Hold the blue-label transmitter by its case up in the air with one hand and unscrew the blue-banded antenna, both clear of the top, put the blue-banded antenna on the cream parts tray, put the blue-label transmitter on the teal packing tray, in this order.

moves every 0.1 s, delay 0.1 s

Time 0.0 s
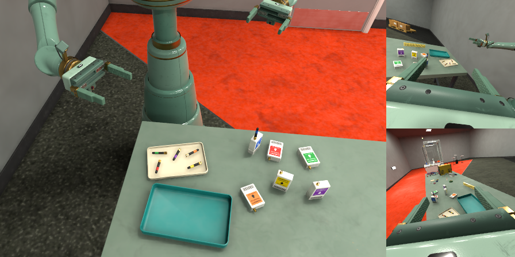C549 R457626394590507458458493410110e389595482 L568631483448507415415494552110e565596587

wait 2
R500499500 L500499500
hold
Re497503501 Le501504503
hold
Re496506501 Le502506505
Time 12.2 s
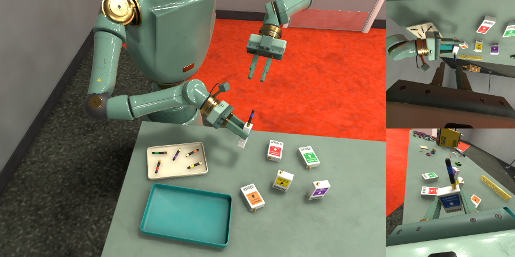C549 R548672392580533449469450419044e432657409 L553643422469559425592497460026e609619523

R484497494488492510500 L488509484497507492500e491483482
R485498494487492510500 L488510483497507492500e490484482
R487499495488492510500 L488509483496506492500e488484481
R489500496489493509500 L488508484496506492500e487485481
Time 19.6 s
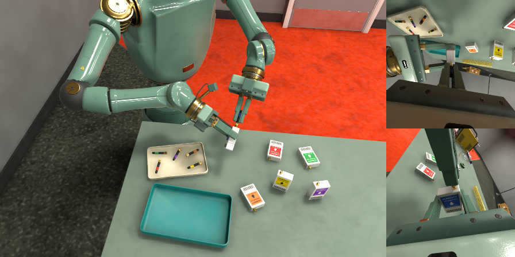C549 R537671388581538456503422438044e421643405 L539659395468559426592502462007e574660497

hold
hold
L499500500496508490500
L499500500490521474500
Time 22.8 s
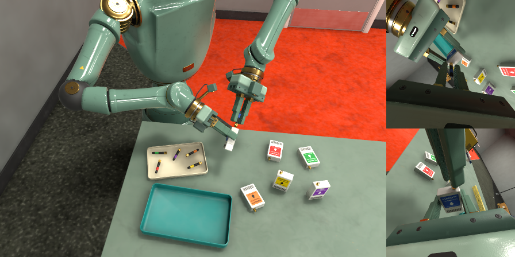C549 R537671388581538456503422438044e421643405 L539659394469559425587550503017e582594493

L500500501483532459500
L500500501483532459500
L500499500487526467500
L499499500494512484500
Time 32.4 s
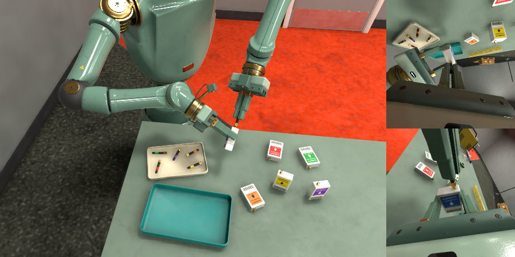C549 R537671388581538456503422438044e421642405 L540658396469559426582477447006e578586494

L499499501516468540500
L499499501517467542500
L499499501517467542500
L500499500517467541500e516521504
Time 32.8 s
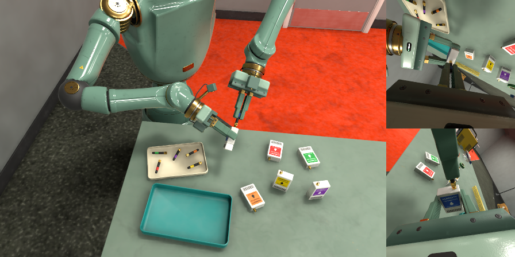C549 R537671388581538456503422438044e420642406 L540658397469559425592538492006e582590495

L500499500517467542500
L500499500516468542500
L500499500517467542500e514529504
L500498501517467541500
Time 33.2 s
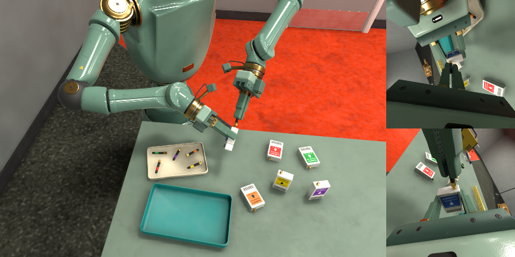C549 R537671388581538456503422438044e420643405 L540658397469559426545578543006e589600497

L499498500517466542500
L499499500516467541500
L500499500516467542500
L500498500517467542500e503522502
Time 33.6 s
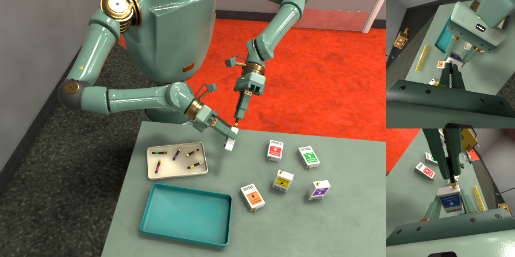C549 R537671388581538456503422437044e420642405 L540658397469559426469568567006e593612498

L500498500517466542500
L499498500517466542500
L499499501517466542500
L500499500516467542500
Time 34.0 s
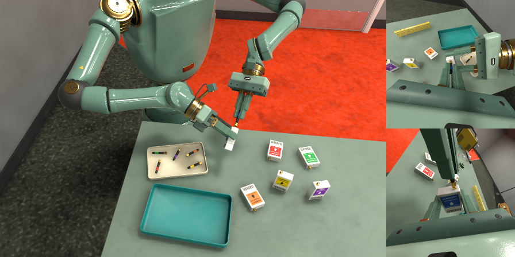C549 R537670388581538456502422437044e420642405 L540658397469559426412512546006e594622499

L500498500516467542500
L500498500517466542500
L500498500517467542500e495519500
L500499500517467542500
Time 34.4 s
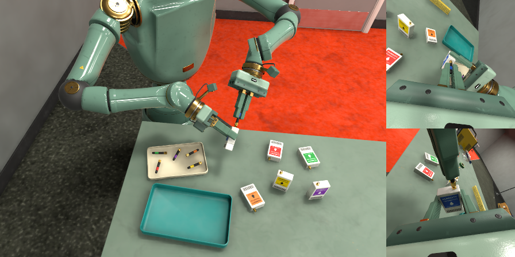C549 R537670388581538456502422437044e421642405 L540658397469560426413450496006e592633499

L500498500517466542500
L500498500517466541500
L500498501517466541500
L500499501517466542500
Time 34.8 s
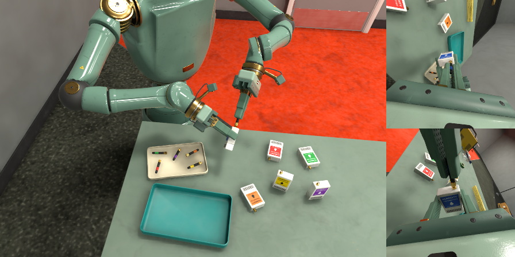C549 R537670388581538456502422437044e421642405 L539658397469560426470420448006e589641499

L500499500516466542500
L500499500516467542500
L500499501517467542500
L500499501517467542500
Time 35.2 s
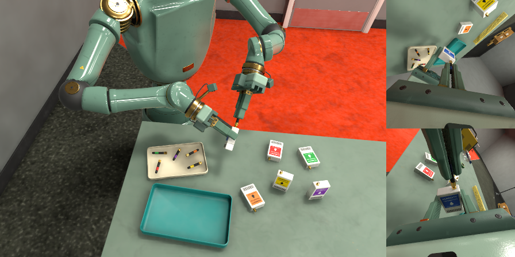C549 R537671388581538456503422438044e421643405 L539658397469559426547442434006e583651499

L500499501517466542500
L500499501516468539500
L500498502510480525500
L501497503
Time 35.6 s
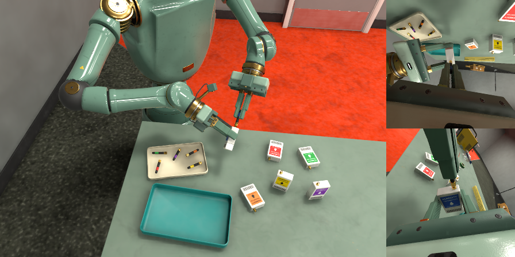C549 R537671388581538456503422438044e421643405 L539657397469559426591497459006e575659498

hold
hold
hold
L500497502500500500511
hold
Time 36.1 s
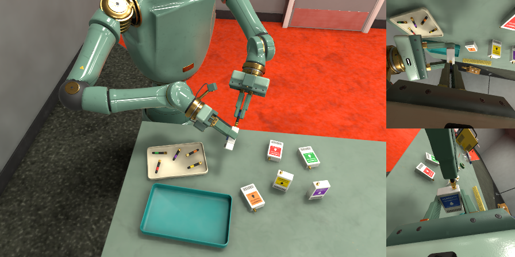C549 R537671388581538456503422438044e421643405 L540657397469559426592501462006e574660498

hold
hold
L499500500496508490500
L499500500489521473500e516487502
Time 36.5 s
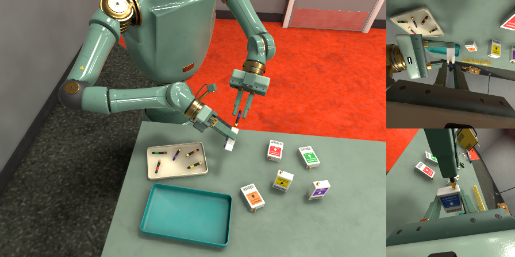C549 R537671388581538456503422438044e421643405 L540657397469559426592500461017e575660498

L500500501484530462500
L500499501483533458500
L500499500483534458500
L500499500483534458500
